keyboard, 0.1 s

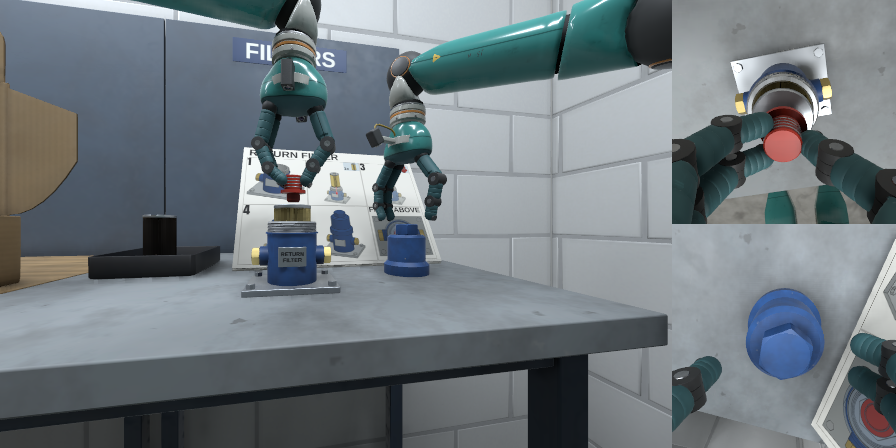R 122 -21 437, -1 100 0, -54 -1 84, 81, tips 0 -49 145, 12 49 146, -12 49 146. L -58 -65 343, -1 100 0, 100 1 -6, 15, tips 0 18 145, 12 -15 146, -12 -13 146. Base. Head -7 0. Camera 85, 0 0 100, 100 0 0

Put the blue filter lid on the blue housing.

R> a1 f15 x4 thumb 0 -1 0 L> f5 s1 x15
